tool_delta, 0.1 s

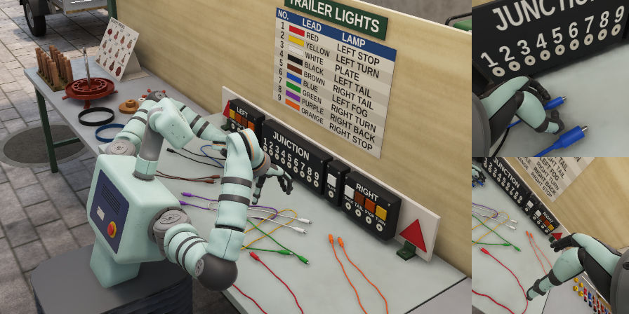R 91 776 1152, 0 100 0, 84 0 54, 81, tips 13 -10 103, 18 89 104, 3 90 105. L 85 1114 1773, 31 88 -38, -78 0 -63, 15, tips 14 -20 90, 14 -58 91, 5 -37 62. Base. Camera 1918, 0 50 87, 100 0 0

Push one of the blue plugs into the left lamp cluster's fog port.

R500500500 L499500504500500500499t501499500i501501500m500500500
